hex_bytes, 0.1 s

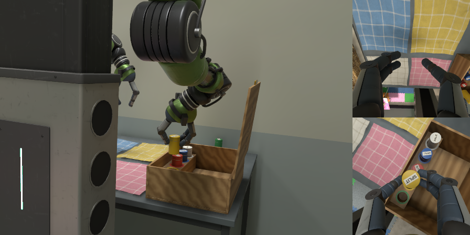R 7 246 961, -13 86 49, 97 0 25, 27, tips 0 -23 146, 12 21 146, -12 21 146. L -204 182 1295, 0 100 0, 93 0 -37, 44, tips 0 31 146, 12 -30 147, -12 -30 147. Base. Camera 1200, 1 18 98, 100 -5 0

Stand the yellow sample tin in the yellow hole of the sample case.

7C07F28508477FC78DE7B800800800800800800800800800800800800800800800A6D800800800800800800800800800800800800
